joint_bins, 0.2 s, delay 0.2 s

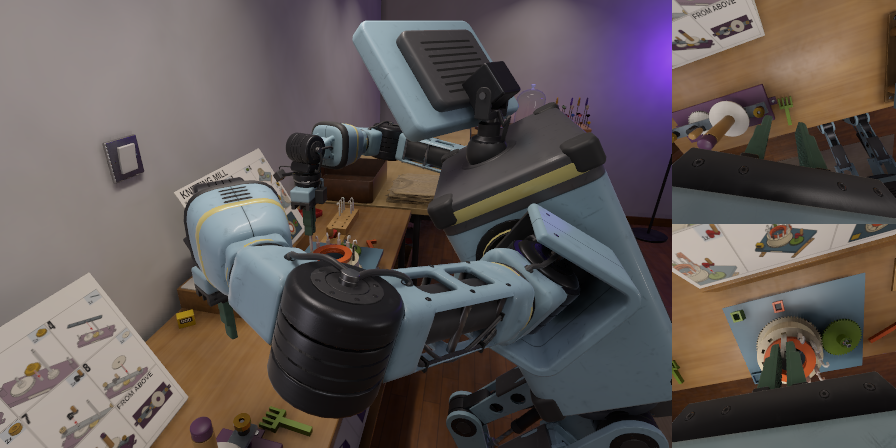R joints 128 26 -86 93 -82 96 67, 525 -97 190, 1 1 -100, 1 -100 -1, 8. L joints 150 57 -110 107 -73 91 17, 484 310 211, -1 -1 -100, -49 -87 1, 34. Torso joints 362. Base. Camera 168 761 620, 29 -86 -41, -95 -30 -4

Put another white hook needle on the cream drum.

127 128 127 128 127 127 128 12 128 128 128 128 128 128 128 78 128 128 128 128
